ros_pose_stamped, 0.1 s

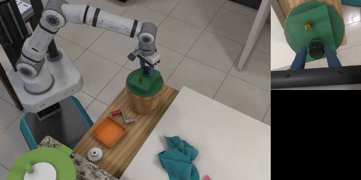R 459 426 248, -1 0 -100, -98 -21 1, 40. Camera 1208 -97 1306, -51 31 -80, 55 84 -2
pose: {position: {x: 0.4593, y: 0.4259, z: 0.2478}, orientation: {x: 0.777, y: -0.630, z: -0.002, w: 0.003}}
gripper: {position: 0.0405}

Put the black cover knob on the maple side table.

pose: {position: {x: 0.4593, y: 0.4263, z: 0.2475}, orientation: {x: 0.580, y: -0.815, z: -0.002, w: 0.002}}
